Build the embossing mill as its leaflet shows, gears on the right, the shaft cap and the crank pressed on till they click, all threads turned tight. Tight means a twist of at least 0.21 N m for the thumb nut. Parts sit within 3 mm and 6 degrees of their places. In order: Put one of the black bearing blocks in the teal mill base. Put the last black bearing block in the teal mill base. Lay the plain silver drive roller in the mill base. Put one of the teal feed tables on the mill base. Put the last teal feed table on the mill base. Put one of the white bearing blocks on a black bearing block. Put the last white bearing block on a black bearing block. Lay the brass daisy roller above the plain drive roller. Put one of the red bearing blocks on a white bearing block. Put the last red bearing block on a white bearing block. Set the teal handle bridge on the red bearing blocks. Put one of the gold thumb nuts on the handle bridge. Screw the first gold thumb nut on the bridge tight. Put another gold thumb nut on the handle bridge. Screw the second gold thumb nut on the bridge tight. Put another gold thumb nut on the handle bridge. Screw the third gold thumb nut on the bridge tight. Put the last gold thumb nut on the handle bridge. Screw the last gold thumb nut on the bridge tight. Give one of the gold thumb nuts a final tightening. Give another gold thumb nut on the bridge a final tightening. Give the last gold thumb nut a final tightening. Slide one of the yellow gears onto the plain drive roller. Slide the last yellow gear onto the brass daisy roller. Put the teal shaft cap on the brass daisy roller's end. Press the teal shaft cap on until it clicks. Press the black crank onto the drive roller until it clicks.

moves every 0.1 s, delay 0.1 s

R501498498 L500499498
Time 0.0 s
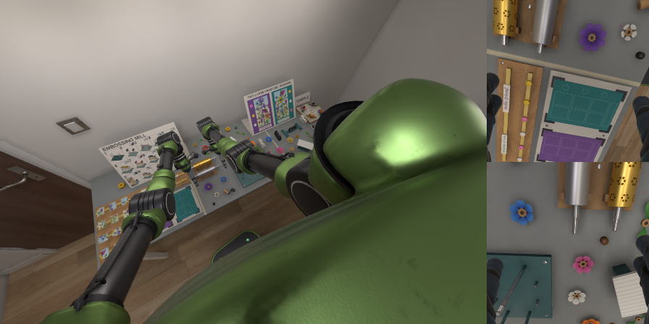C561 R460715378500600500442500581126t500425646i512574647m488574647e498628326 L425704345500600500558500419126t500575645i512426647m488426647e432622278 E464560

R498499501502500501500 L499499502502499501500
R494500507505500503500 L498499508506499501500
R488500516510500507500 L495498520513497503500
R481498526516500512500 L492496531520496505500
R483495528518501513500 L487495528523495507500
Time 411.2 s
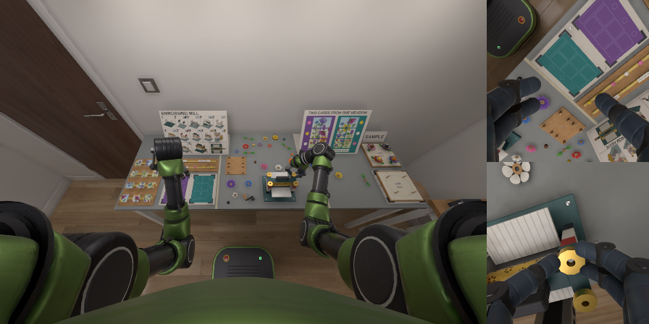C558 R569701357500600500595500468015t500484644i512515646m488518646e561653267 L428657338500600500434500575054t500536645i512466646m488465646e442655258 E500557

R499499496500523501500t500524488i500484493
Ri500486494
Rt500523489i500490495
hold
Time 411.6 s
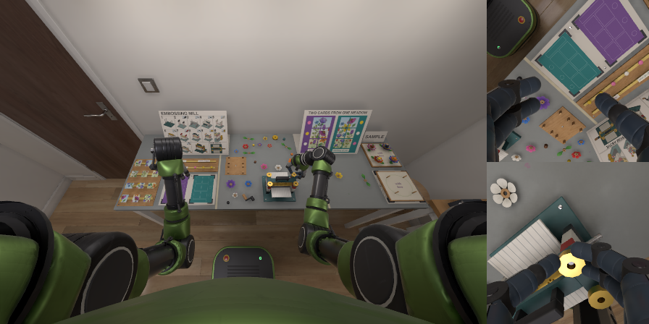C558 R569700357500600501584501446014t500484644i512511645m488519647e559654264 L428657338500600500434500575054t500536645i512466646m488465646e442655257 E500557

Rt500522490i500491496m500478491
hold
R497499494499505500500t500521490i500492496
R497499494499512500500
R496499494499520500500
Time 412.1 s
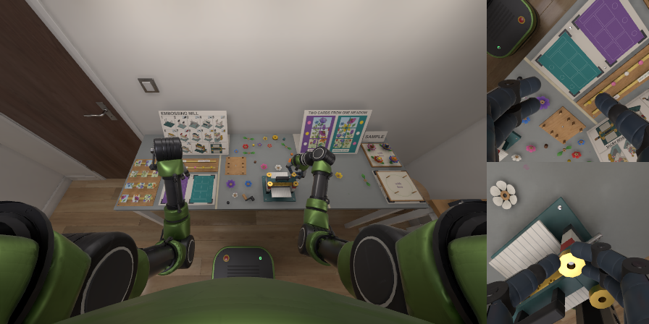C558 R569700357500600501582500442014t500484644i512511645m488520647e559654263 L428657338500600500434500575054t500536645i512466646m488465646e442655257 E500557

R496499493500524500500
R495499493500522501500i500490495m500480492
hold
hold
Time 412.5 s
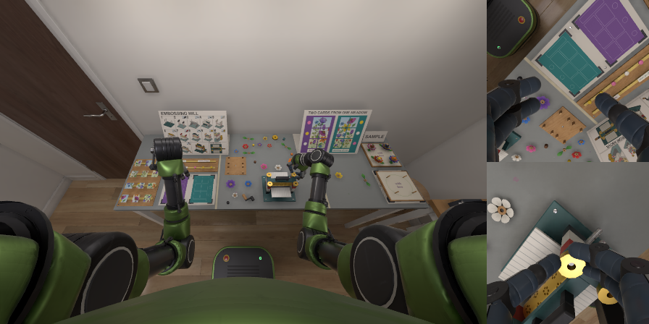C558 R569701357500600501568500426013t500485644i512509644m488521647e557655259 L428657338500600500434500575054t500536645i512466646m488465646e441655257 E500557

hold
R494499493499502500500
hold
hold
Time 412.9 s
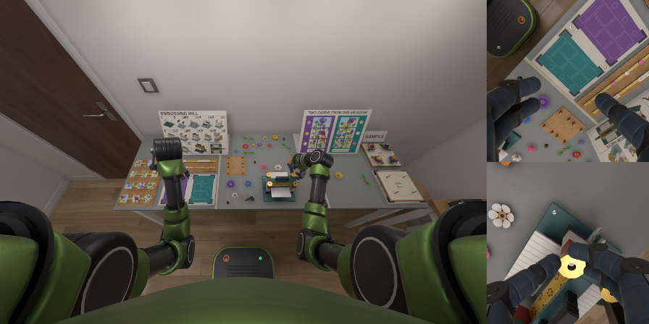C558 R569701357500600501565501424013t500485644i512508644m488521647e557655259 L428657338500600500434500575054t500536645i512466646m488465646e441655257 E500557

Rt500516493i500494497m500484495 L500502502500496497500
Rt500505498i500498499m500494499 L502505508500491493500
Rt500499500i500501500m500501500 L506510518499482487500
Rt500498500i500502500m500502500 L509514528499473482500
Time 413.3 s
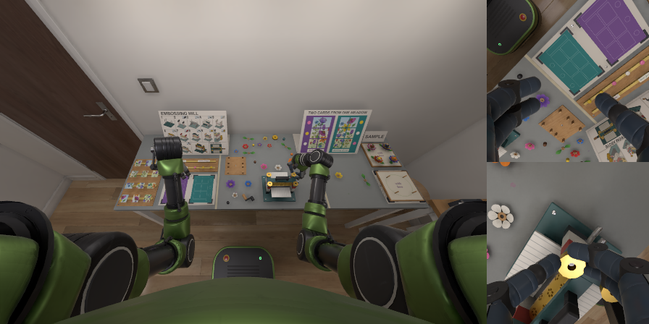C558 R569701357501600501565500424014t500484644i512508644m488522647e557655259 L429658339504600499430503571054t500536645i512466646m488465646e441655260 E500557

R494499493t500497500i500504500m500503500 L509515539499464478500
Rt500496500i500505500m500504500 L507513546501459477500
Rt500494500i500514501 L501509551503456478500
R494495492t500495501i500517502m500503499 L495506554505455479500
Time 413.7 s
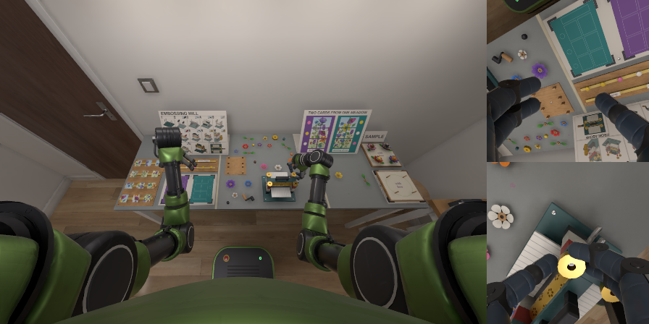C558 R569701357500600501565500424021t500479644i512510644m488525647e557655259 L433663355530595507409526534054t500536645i512466646m488465646e439651272 E500557

R494478492i500519503 L488503555506454482500
R495456492i500519503m500499499 L483502555507454483500
R499434496i500506501m500497500 L478500554507455485500
R501424496t500499500i500498500 L475500553507455486500
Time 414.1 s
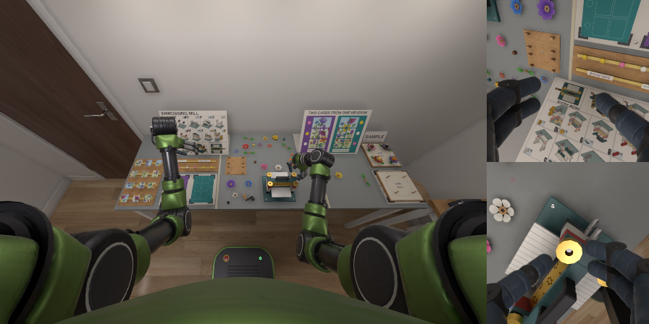C558 R569692356500600501565500424034t500476645i512529647m488526646e558655261 L431664373538588528409542493054t500536645i512466646m488465646e436647284 E500557

R502429495i500494500 L472500549506455487500
R502441493 L468499544505455488500
R501461494 L463499537505455489500
R500478495 L461498532505456490500
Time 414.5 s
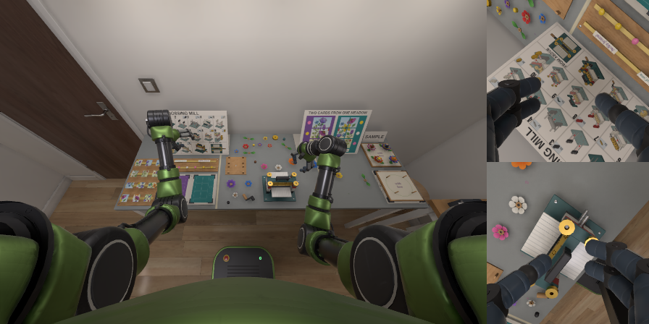C558 R569669354500600501565500424032t500475645i512524647m488524646e560653266 L419664391528579554434557451054t500536645i512466646m488465646e432642291 E500557

L458499526504456491500
L457499522503456491500
L455500518502456491500
L455502513502457492500
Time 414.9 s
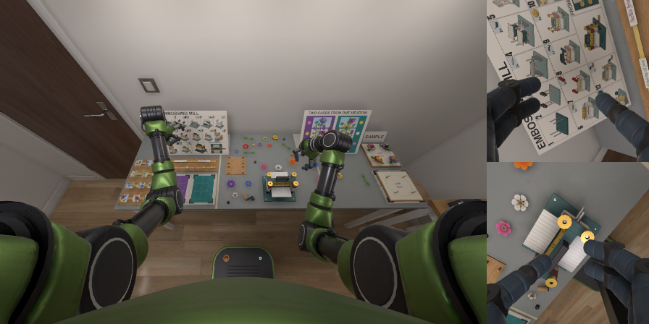C558 R569667354500600500564500424031t500475645i512524647m488524646e560653267 L407664399509576565467564430054t500536645i512466646m488465646e428638297 E500557

L455502507501457493500
L455502501501457493500
L456502496500457493500
L456503492500456493500
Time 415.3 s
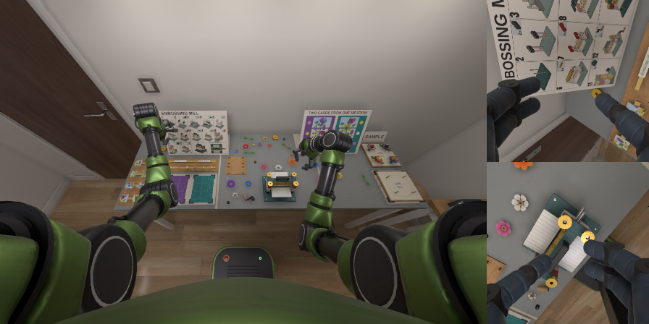C558 R569667354500600500565500424031t500475645i512524647m488524646e560653267 L391665402484575564509566425054t500536645i512466646m488465646e424634300 E500557

L458504488500456494500
L460505485500456494500
L462504483500456495500
L463504482501456495500
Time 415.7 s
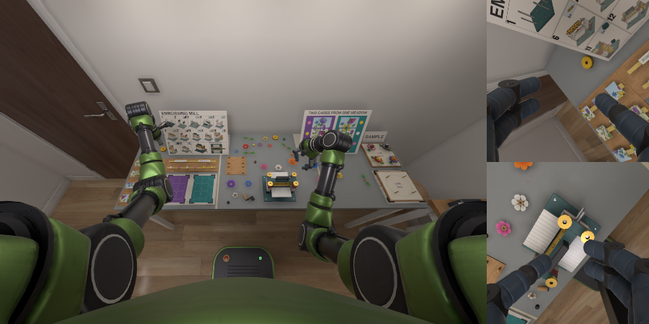C558 R569667354500600500565500424031t500475645i512524647m488524646e560653267 L377667398461577549548563439054t500536645i512466646m488465646e420631302 E500557

L464502481503456495500
L466503481504456495500
L470503480505456495500
L473503479505456495500
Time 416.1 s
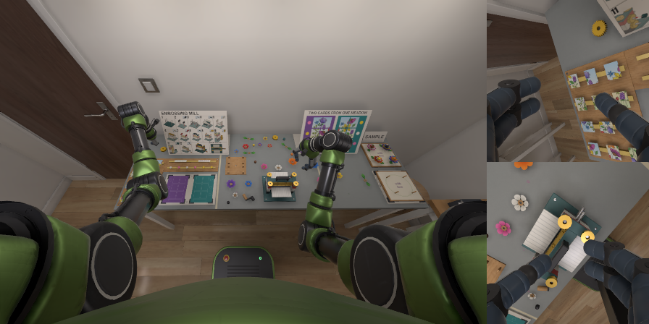C558 R569667354500600500565500424031t500475645i512524647m488524646e560653267 L365668392445579527575561473054t500536645i512466646m488465646e416629303 E500557

L477504479506455494500
L480505479506455494500
L484506479507455493500
L487506480508455492500
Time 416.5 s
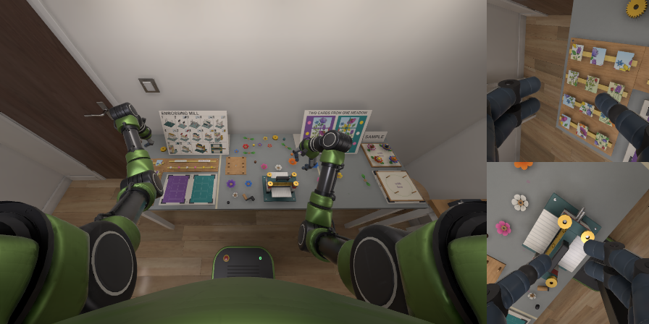C558 R569667354500600500565500424031t500475645i512524647m488524646e560653267 L357670385443582503581556517054t500536645i512466646m488465646e412627303 E500557

L490506482509454491500
L494507484509454490500
L497507487510454489500
L500507491511455488500
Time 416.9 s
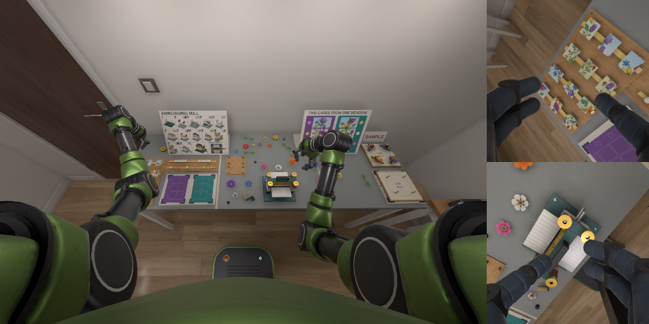C558 R569667354500600500565500424031t500475645i512524647m488524646e560653267 L354673379458589482562542566054t500536645i512466646m488465646e409627302 E500557

L501506494512454486500
L503506498513455485500
L504504503515455484500
L504503508516456483500
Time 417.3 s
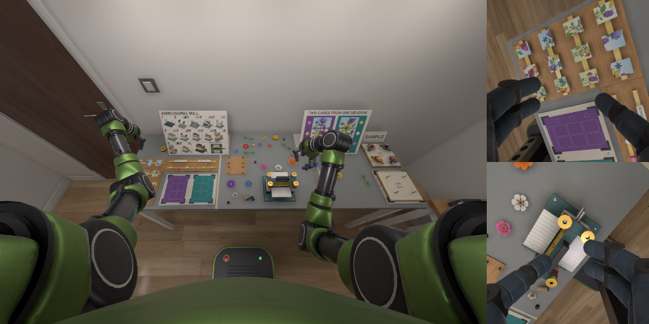C558 R569667354500600500565500424031t500475645i512524647m488523646e560653267 L354675377480596479530526592054t500536645i512466646m488465646e406627300 E500557

L503500512517458483500
L502497514518462484500
L501496512515470488500
L501496509511480491500
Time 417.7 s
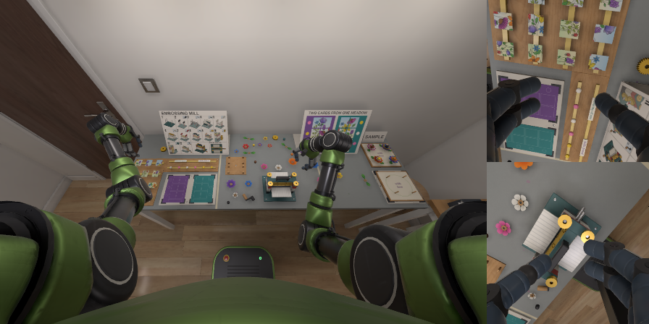C558 R569667354500600500565500424031t500475645i512524647m488524646e560653267 L356676382505600494487506599054t500536645i512465646m488465646e404629297 E500557

L500497505506489495500
L501498502503495498500
hold
hold
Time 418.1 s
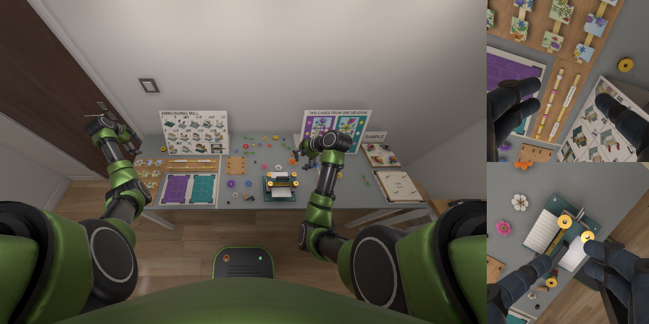C558 R569667354500600500565500424031t500475645i512524647m488524646e560653267 L356675384512599503474500596054t500536645i512465646m488465646e404630296 E500557

L501499499
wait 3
R502499498
L502498499
hold
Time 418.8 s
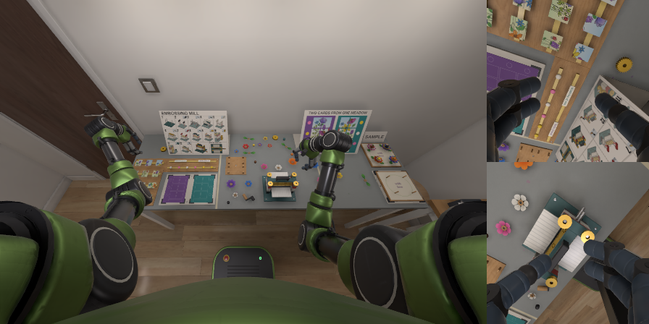C558 R569667353500600500565500424031t500475645i512524647m488523646e560653267 L356675384511599503474500596054t500536645i512465646m488465646e404630296 E500557

hold
R501500499
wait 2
B503500500
B510500500
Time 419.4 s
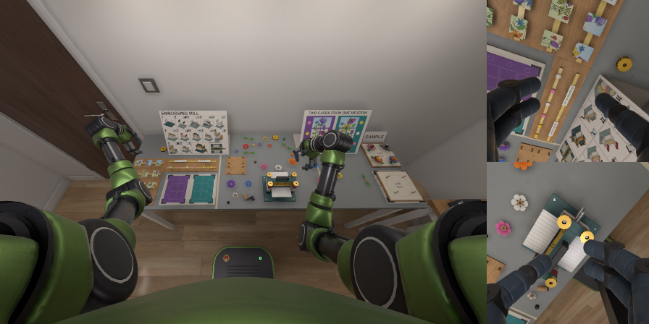C558 R569667353500600500565500424031t500475645i512524647m488523646e560653267 L356675384511599503474500596054t500536645i512465646m488465646e404630296 E500557

B521500500
B533499500
B542499500
B547499500
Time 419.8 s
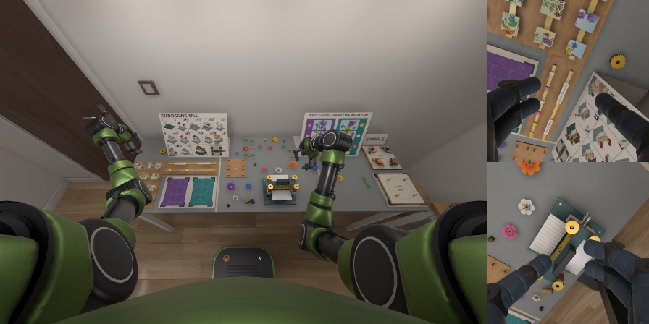C557 R569667355500600500565500424031t500475645i512524647m488524646e561653269 L356675386511599503474500596054t500536645i512465646m488465646e405630298 E500557

B549499500
B549499501
L500497495 B546499501
B539499500
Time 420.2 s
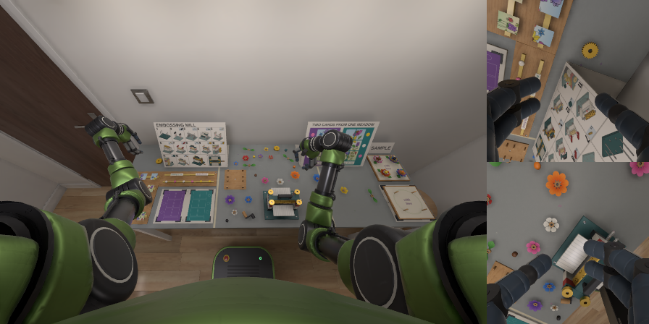C558 R569667353500600500565500424031t500475645i512524647m488523646e560653266 L356675384511599503474500596054t500536645i512465646m488465646e404630295 E500557

B530499500
B519499500
B509500500
hold
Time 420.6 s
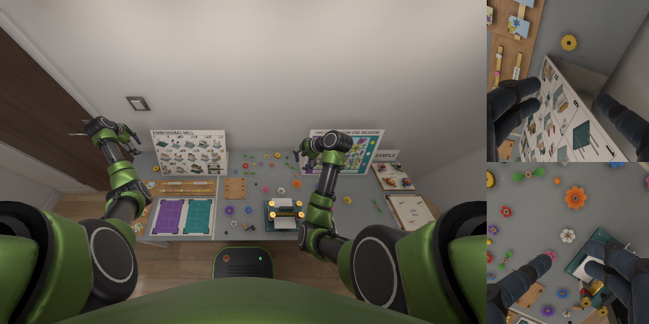C558 R569667352500600500565500424031t500475645i512524647m488523646e560653265 L356676383511599503474501596054t500536645i512465646m488465646e404630293 E500557

hold
hold
hold
hold
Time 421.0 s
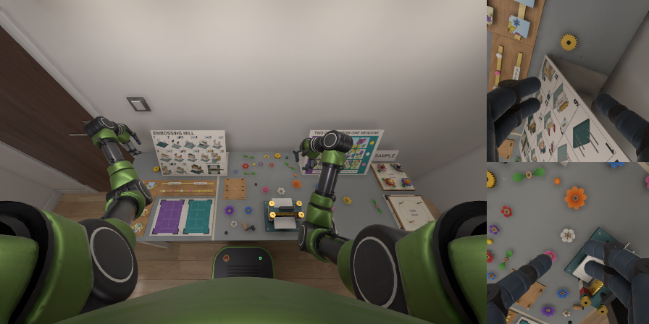C557 R569667354500600500565500424031t500475645i512524647m488523646e561653268 L356675385512599503474500596054t500536645i512465646m488465646e405630297 E500557

hold
hold
hold
hold
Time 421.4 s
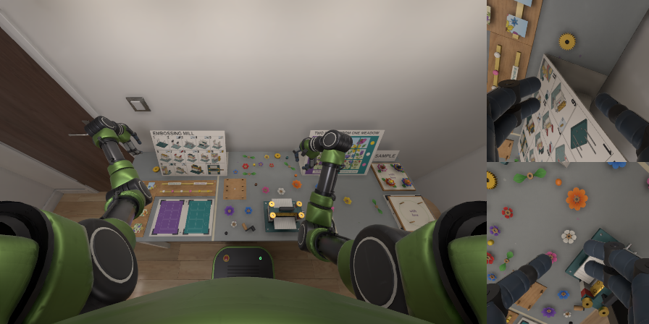C558 R569667353500600500565500424031t500475645i512524647m488523646e560653266 L356675384511599503474500597054t500536645i512465646m488465646e404630295 E500557

hold
hold
hold
R501501499 L501501499
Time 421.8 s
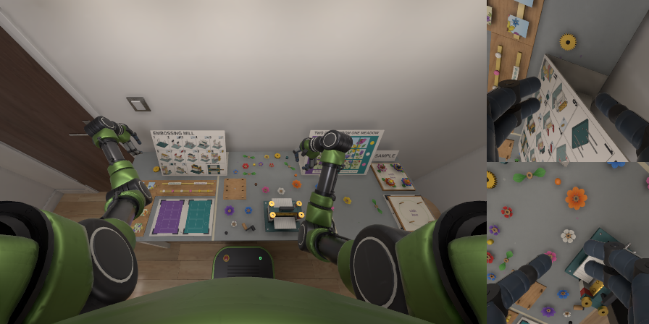C558 R569667354500600500565500424031t500475645i512524647m488523646e560653267 L356675384511599503474500596054t500536645i512465646m488465646e404630296 E500557

R501506498e500506501 L501505498e500505501
R501513498e500514501 L501512498e500513501
R501521498e500522501 L501520498e500521501
R501528499e500526500 L501528499e500525501
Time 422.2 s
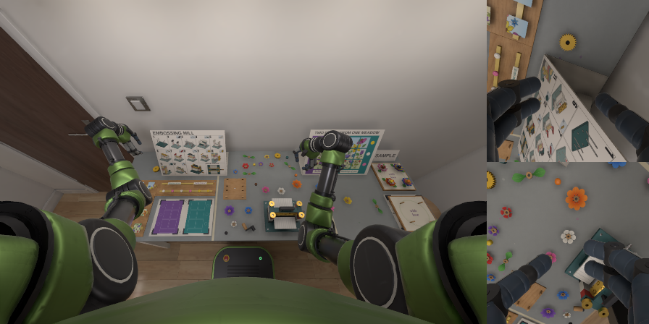C558 R569667353500600500565500424031t500475645i512524647m488523646e560654267 L356676384511599503474500596054t500536645i512465646m488465646e404631296 E500557

R501532500e500527499 L501531500e500526501
R500531500e500527500 L501530499e500526501
R500528499e500527501 L501527499e500526501
R500526498e500527501 L501526499e500526501
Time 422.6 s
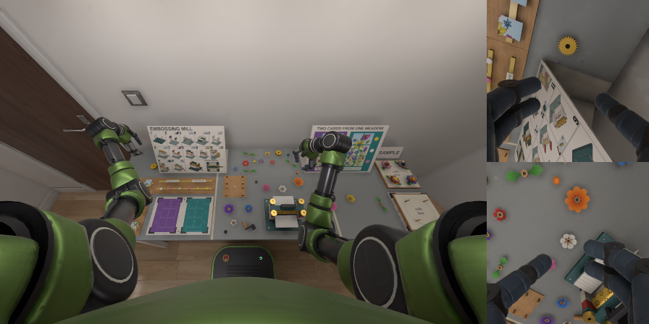C558 R569669353500600500565500424031t500475645i512524647m488523646e560654266 L356677384511599503474500597054t500536645i512465646m488465646e405631295 E500557

R501526498e500527501 L500526499e499526501
R501528499e500527501 L501527499e500526501
R501527499e500527501 L501526499e500526501
R501527499e500527501 L501526499e500526501
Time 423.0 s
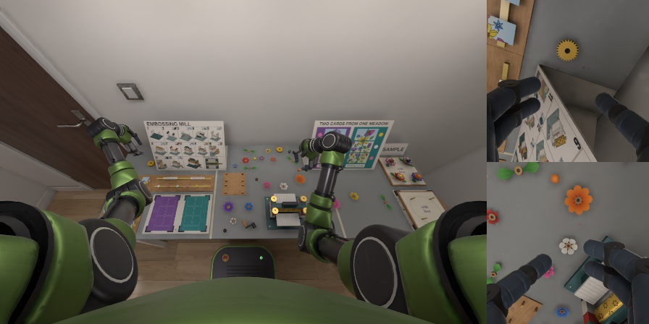C558 R569669353500600500565500424031t500475645i512524647m488523646e560654266 L356677384511599503474500596054t500536645i512465646m488465646e405631296 E500557

R501526499e500527502 L501525499e500526501
R501526499e500527502 L500525499e499526501
R501524499e501527503 L500523499e499526501
R501520499e501526505 L500519499e499525502
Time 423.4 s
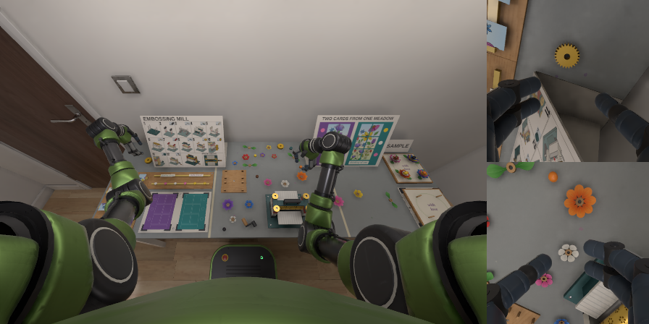C558 R569669353500600500565500424031t500475645i512524647m488523646e560654266 L356677384511599503474500596054t500536645i512465646m488465646e404631296 E500557

L501511499
hold
R501501499
hold
